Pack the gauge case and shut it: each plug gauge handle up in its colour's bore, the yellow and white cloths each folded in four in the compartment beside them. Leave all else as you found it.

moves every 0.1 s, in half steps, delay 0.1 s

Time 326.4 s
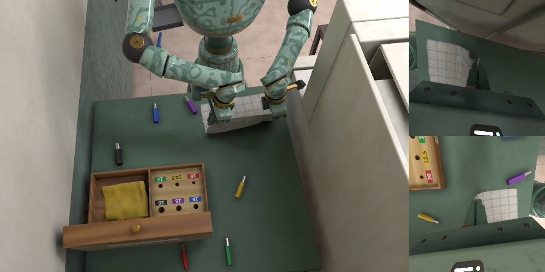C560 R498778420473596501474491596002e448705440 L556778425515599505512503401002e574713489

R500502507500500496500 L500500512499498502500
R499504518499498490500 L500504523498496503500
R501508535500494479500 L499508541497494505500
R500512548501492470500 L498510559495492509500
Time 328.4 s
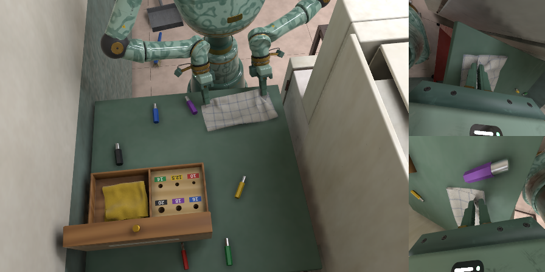C560 R494803458513588454468548582023e422729466 L551803468513588454519452414019e601742535

hold
R500498500 L500498500
R500486500 L500488500
R500468500 L500472500
R500442500 L501448503
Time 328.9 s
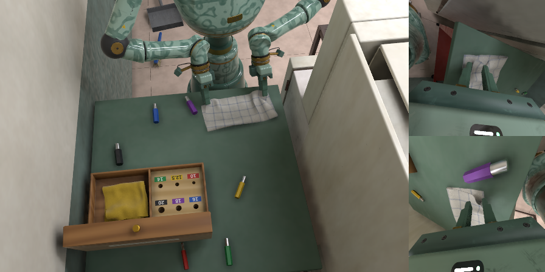C560 R494802458513588454468548582024e422729466 L551802468513588454519452414024e602742536

R503426499499496502540 L502432508502500501500e512494500
R511436497501486505540 L506444526506500501500
R518460497505478507540 L512466546511500502500
R525484493506472510510 L518498573514500504500
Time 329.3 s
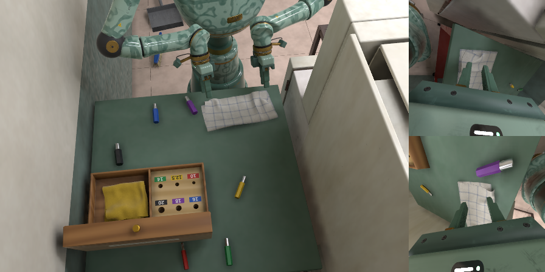C560 R496788458514588455464547580060e420726464 L552790470513588455519453414024e604741537

R530498492506468513500e526484467 L524522590518500506500
R532504493508464514500 L526536598518500506500
R531506495509464512500 L525542597518500506500
R529506494507464511500 L521550591516500505500
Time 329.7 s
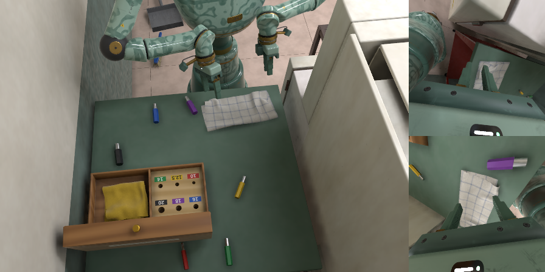C560 R502787456516592463442539572070e425723458 L557793488509593466520464409024e611740549

R529506494507464511500 L517558586514500504500
R529506494509464512500 L518564582512500503500
R529506494509464512500 L517568579512500503500
R527506493509464512500 L517570579512500503500e512490528
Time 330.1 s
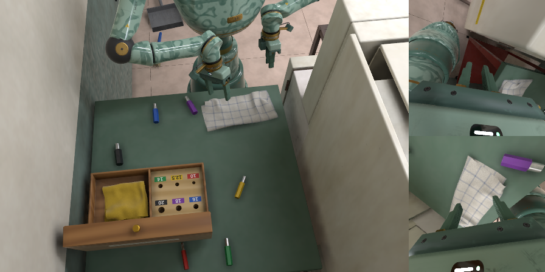C560 R508789455517595474422529555070e431720452 L561805507507597476521475406024e617736560

R527506493509466512500 L515570578511500504500
R527504493507466511500 L515568578511500504500
R529504494507464511500 L517568579510500503500
R527506493508464514500 L515568578510500503500
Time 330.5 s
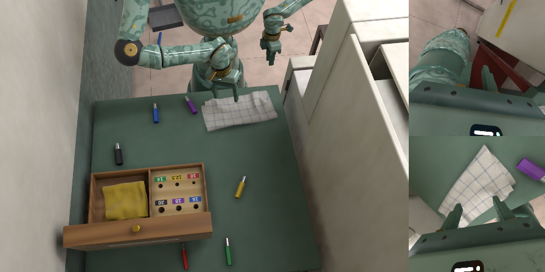C560 R514790453514598484408519533070e439718448 L565821524504599484522484404024e618735566

R527506493508464514500 L515568578511500504500
R527504493507464511500 L515568578512500503500
R526504494507464511500 L515568578511500502500
R525504493507466511500 L513564574510500503500
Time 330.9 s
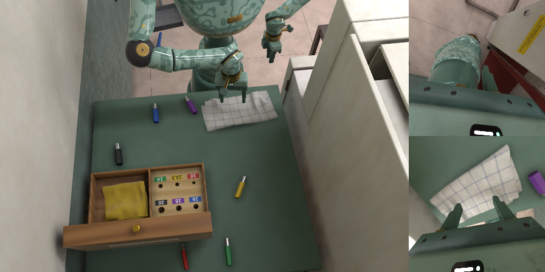C560 R520792451508599493401508508070e448716445 L568836541502600492522492403024e617735570

R522504494507470511500 L513556565510500503500
R516502496505478507500 L511540548508500502500
R511500497504486505500 L505524531
L501510514502500501500
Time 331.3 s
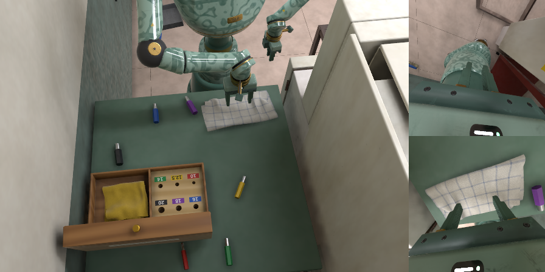C560 R525793450501600499401501486070e457715444 L571849554500600499522499402024e613737573

R503500499500498500500 L500502504
R500500500
hold
hold
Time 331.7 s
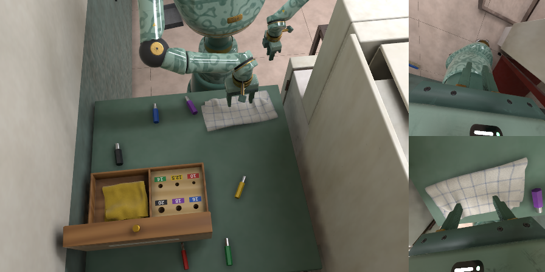C560 R526793450500600500402500483070e458715444 L571850556500600500522500402024e613738573

hold
hold
L501500498
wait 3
R499514502500498500500
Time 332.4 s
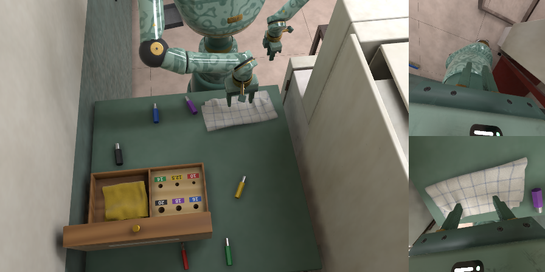C560 R526793450500600500402500483070e458715444 L571850556500600500522500402024e613738573

R500530504
R500548507500496500500
R502558508500494500500
R502554508
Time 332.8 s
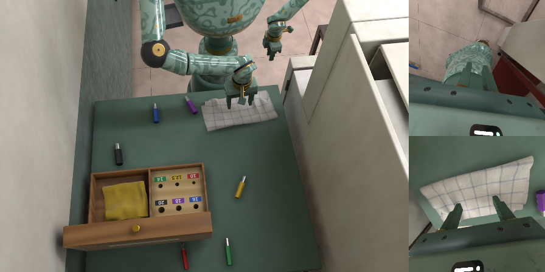C560 R526799450500600500402500481070e459718446 L571850556500600500522500402024e613738573

R501542505
R500526504
R499514502
hold
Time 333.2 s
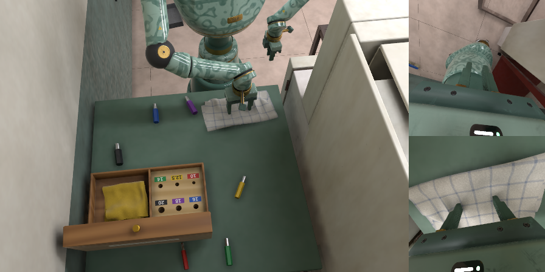C560 R526808452500600500402500479070e461723450 L571850556500600500522500402024e613738573

R497506501500498500500
hold
hold
R497506501500500500490
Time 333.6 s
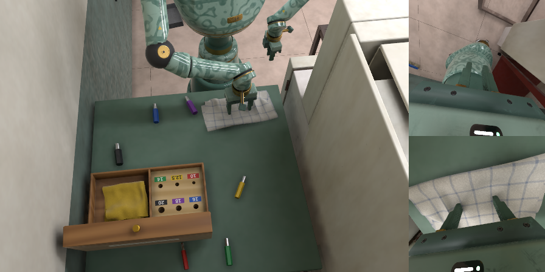C560 R526808452500600500402500478070e461723450 L571850556500600500522500402024e613738573

R499506502500500500490
hold
hold
R497506501500500500490
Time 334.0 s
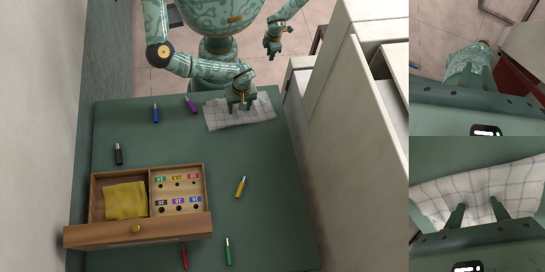C560 R526808452500600500402500479060e461723450 L571850556500600500522500402024e613738573

hold
R498506499500500500497
hold
R497506501500500500490
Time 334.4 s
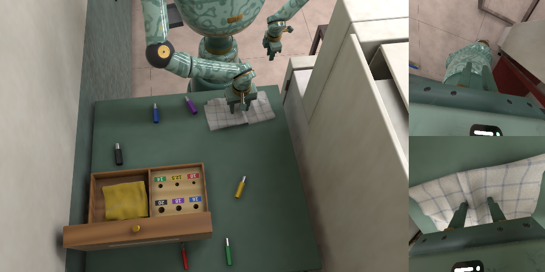C560 R526808452500600500402500479047e461723450 L571850556500600500522500402024e613738573

R497506501500500500490
R497506501500500500493
hold
R497506501500500500490
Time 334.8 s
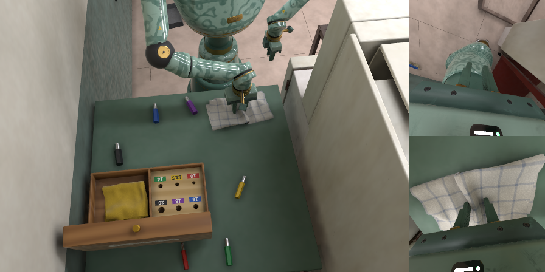C560 R526808452500600500402500479031e461723450 L571850556500600500522500402024e613738573

R497506501500500500490
R498506499500500500490
hold
R497506501500500500493
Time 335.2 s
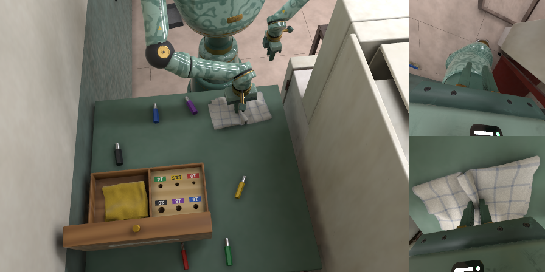C560 R526808452500600500402500478014e461723450 L571850556500600500522500402024e613738573

R497506501500500500493
hold
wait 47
R497504501
R496492500
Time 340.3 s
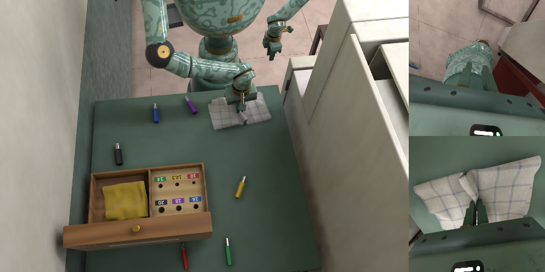C560 R526808452501600500402501478005e461723450 L571850556500600500522500402024e613738573

R496476500
R498452499499500502495
R500436500
R500442500
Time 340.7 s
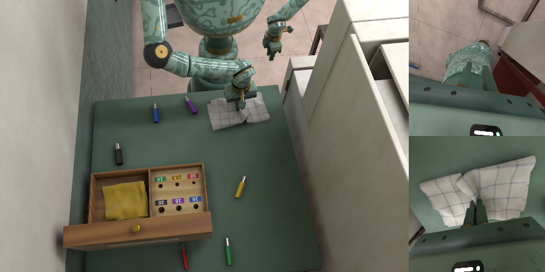C560 R526803452500600499402500478003e460720448 L571850556500600500522500402024e613738573

R500460500
R500480500
hold
hold
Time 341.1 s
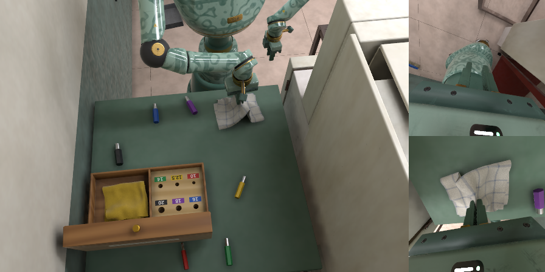C560 R526794452500600499402500479003e459716445 L571850556500600500522500402024e613738573

hold
R499488502
R499472502
R500450500
R500430500
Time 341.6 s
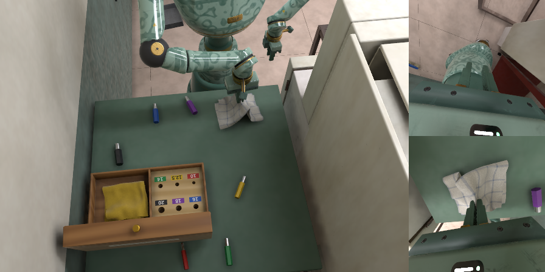C560 R526791452500600499402500479003e458714444 L571850556500600500522500402024e613738573

R497420501
R497422501
R500442500
R500464500
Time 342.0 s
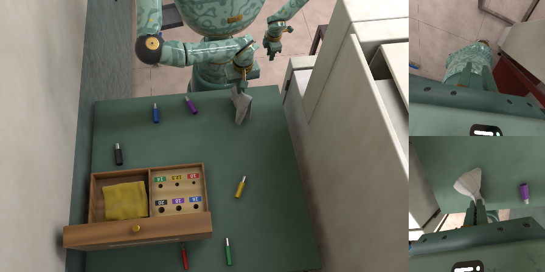C560 R526775452500600499402500479003e457705439 L571850556500600500522500402024e613738573

R499482502
hold
hold
R500500500
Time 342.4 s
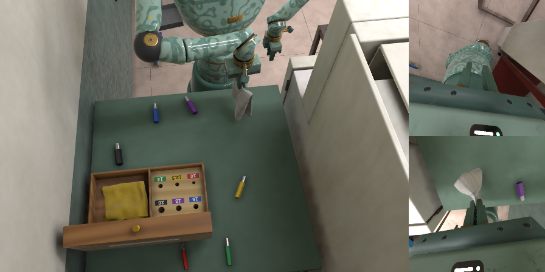C560 R526770452500600500402500479003e457702438 L571850556500600500522500402024e613738573

hold
hold
hold
hold
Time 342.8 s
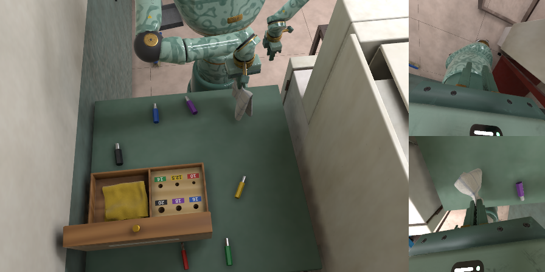C560 R526770452500600500402500479003e457702438 L571850556500600500522500402024e613738573

hold
hold
hold
hold
R493498489499504497500
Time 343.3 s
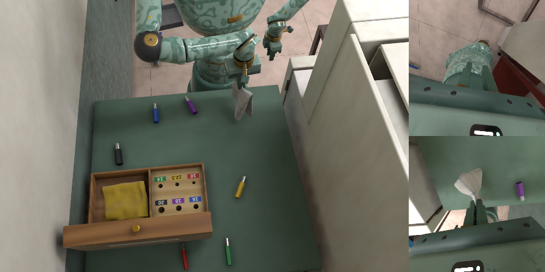C560 R526770452500600500402500479003e457702438 L571850556500600500522500402024e613738573

R484496475496510495500
R469494454493516489500
R455492435490522485500
R445492422488528484500
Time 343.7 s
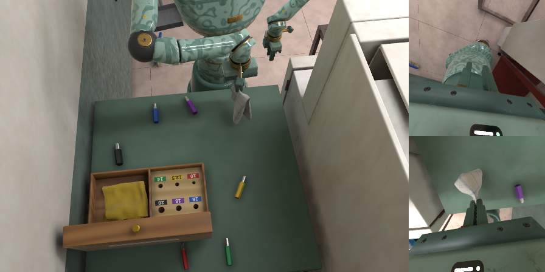C560 R522770446504600496401503485003e450702438 L571850556500600500522500402024e613738573

R444490417488530481500
R445490415488530481500
R443488414487530483500
R443488414487532483500
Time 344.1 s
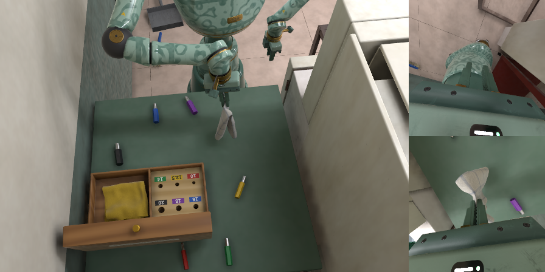C560 R510768429515598486401516506003e432700441 L571850556500600500522500402024e613738573

R441490415488532481500
R441490415486530480500
R442488416486530480500
R443488414488530481500
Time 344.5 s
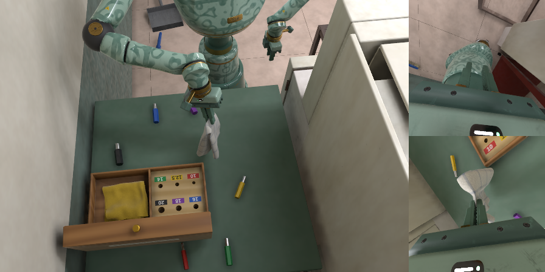C560 R497766410523593472408530526003e419698447 L571850556500600500522500402024e613738573

R442488413487530483500
R441486415485532482500
R441486415486532480500
R441488415488530481500
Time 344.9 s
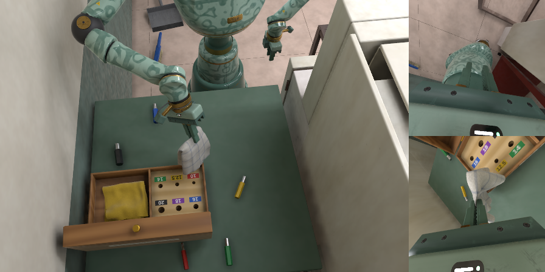C560 R484763391527586457421545542003e411697451 L571850556500600500522500402024e613738573

R441488415487530483500
R441488415485532482500
R438488416485532482500
R437486417488530481500e504500498
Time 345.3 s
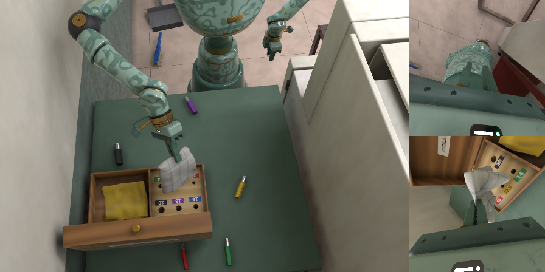C560 R471760372526578443439559553003e409697453 L571850556500600500522500402024e613738573

R435490421488530481500e507502495
R428492433485532482500
R417498448485532482500
R406500462488532481500
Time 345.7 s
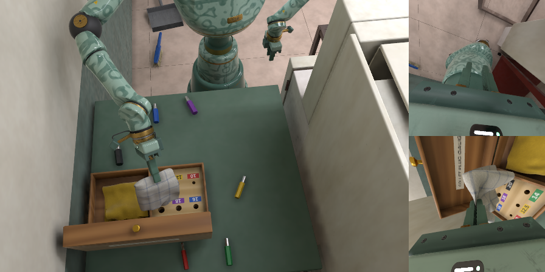C560 R456758356522568430461572558003e410698453 L571850556500600500522500402024e613738573

R402504469488532481500
R403508472487530483500
R413514471488526484500
R437526469491520488500
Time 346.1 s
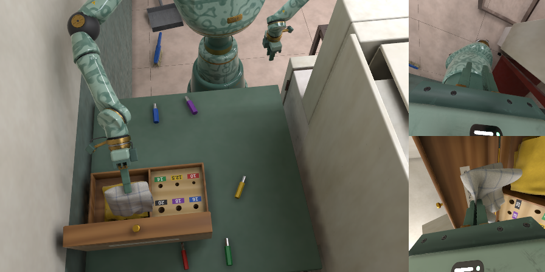C560 R435759348513559420484581557003e407700456 L571850556500600500522500402024e613738573

R463542467495514493500
R487552470
R502554476503502499500
R505548496509500501500
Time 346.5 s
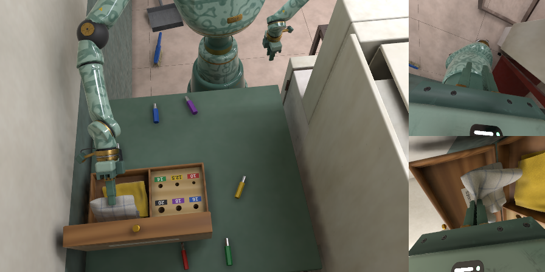C560 R425767342508554417495584554003e415705452 L571850556500600500522500402024e613738573

R501542519515500502500
R496552546524500502500
R494560563530500504500
R496566571533500503500
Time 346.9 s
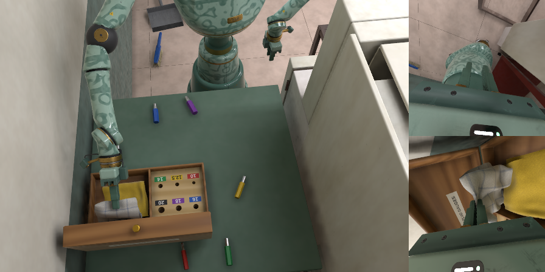C560 R425778345507563423495578563003e420704448 L571850556500600500522500402024e613738573

R496564571533498503500
R498560568533498503500
R496554562530500504500
R497540545522500501500
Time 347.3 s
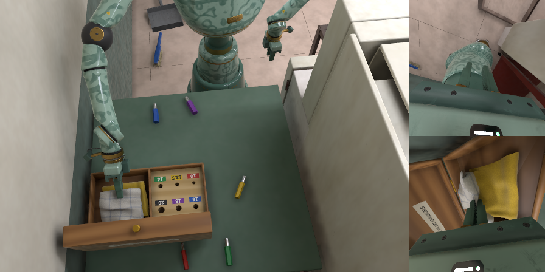C560 R424792360506580440493561579003e417705451 L571850556500600500522500402024e613738573

R497524529513500501500
R501510514
R501502505
hold
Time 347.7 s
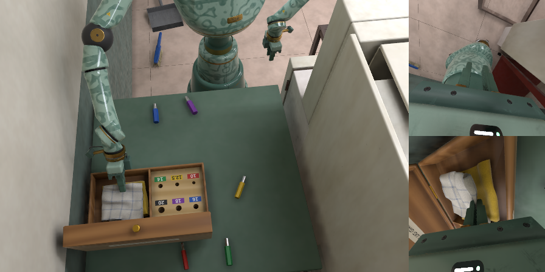C560 R423798367505586449492551585003e416706451 L571850556500600500522500402024e613738573

hold
R498498499502500501523
R496496500
R498480503e488478497
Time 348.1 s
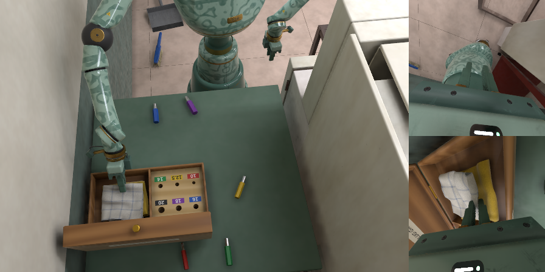C560 R423798367504586449492551586024e417706451 L571850556500600500522500402024e613738573

R497460510
R495430520
R497408526
R496418523
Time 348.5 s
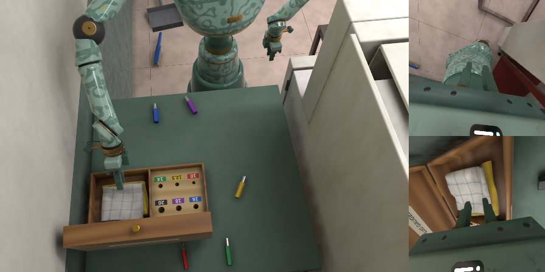C560 R423790369504586449492551586026e410698453 L571850556500600500522500402024e613738573

R498446515
R500474507
hold
hold
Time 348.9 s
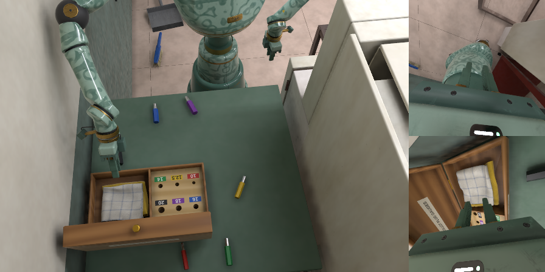C560 R422777373505586449493551586026e401690457 L571850556500600500522500402024e613738573

hold
B500500501
B500502508
B500506522
B499509538
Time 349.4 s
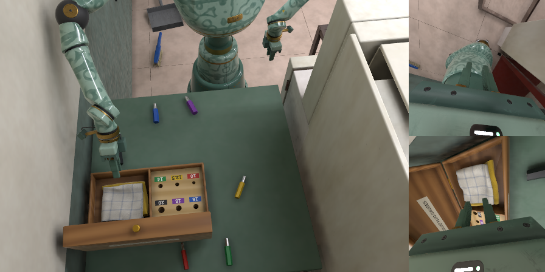C560 R424777372505586450492551586026e403690457 L571850557500600500523500403024e613738574

L502500501 B498512551
B498514560
B498516567
B497517571
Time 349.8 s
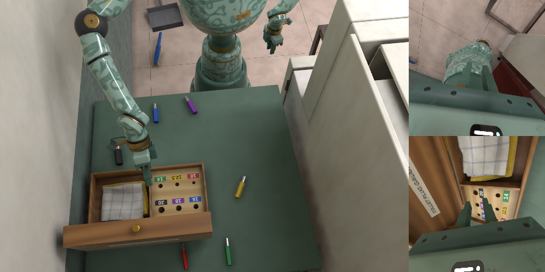C560 R454777364512586451480551584026e420690445 L573850568500600500537500407024e611738591

B497516570
B498515564
B499513555
B499511543
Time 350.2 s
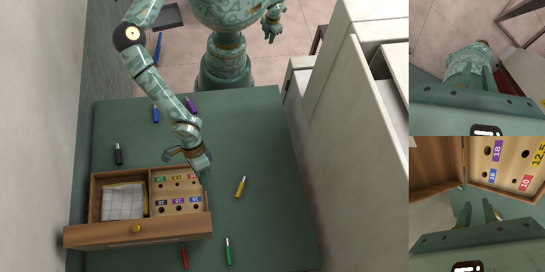C560 R497777361522586455463551578026e448690432 L572850584500600500555500416024e605738614

B499507529
B499503513
hold
hold
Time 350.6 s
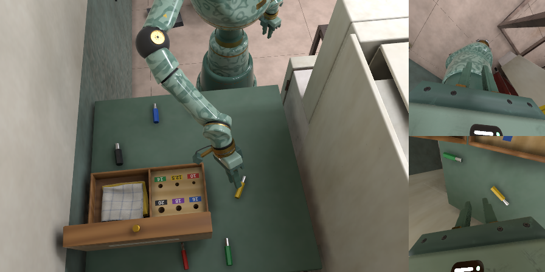C560 R517777362526586457456550574026e461690429 L570850592500600500563500422024e600738625

hold
hold
hold
hold
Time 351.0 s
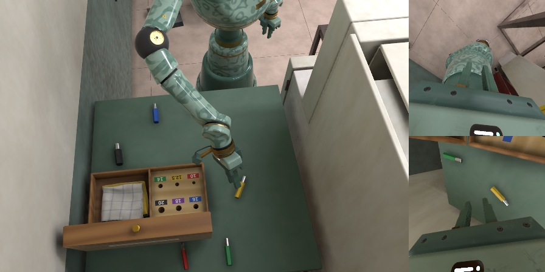C560 R517777362526586457456551574026e461690429 L570850592500600500562500422024e600738625

hold
hold
hold
R494496510502496501516
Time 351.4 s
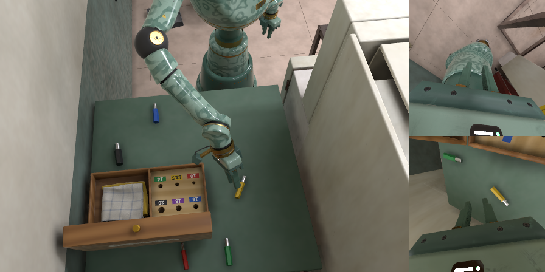C560 R516777362526586457456551574026e461690429 L570850591500600500562500422024e600738625

R487494523502492504500
R480490542506482506500
R478488559509472508500
R476486569513466510500
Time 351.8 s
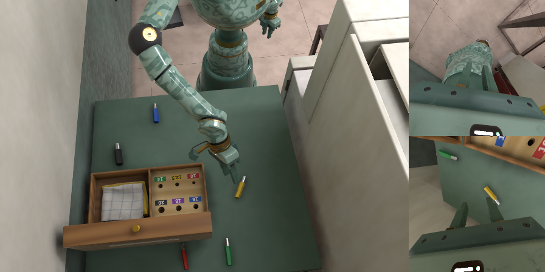C560 R513775368527588462447547571042e456688430 L570850591500600500562500422024e600738625

R476486574513464510500
R475486576513464510500
R474486577515464511500
R474486577515464511500
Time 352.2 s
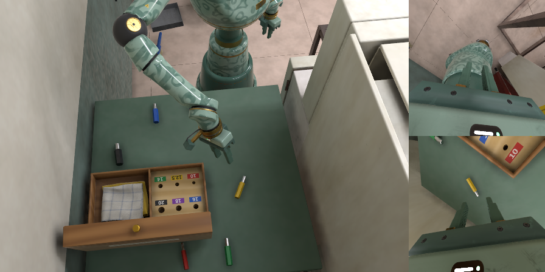C560 R508772384528593477427536558042e447683434 L570850591500600500562500422024e600738625

R474486577513464510500
R472486576513464510500
R470484575515464511500
R471484574515464511500
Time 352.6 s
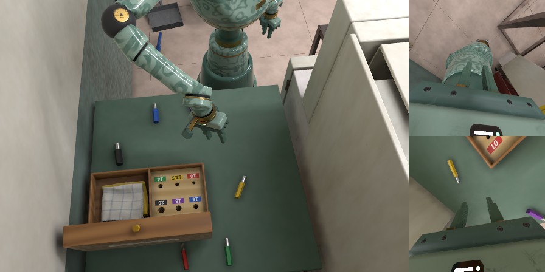C560 R502769400525597493412525540042e439680439 L570850591500600500562500422024e600738625

R472486576515464511500
R470486575514464512500
R469484574514464512500
R470484575515464511500
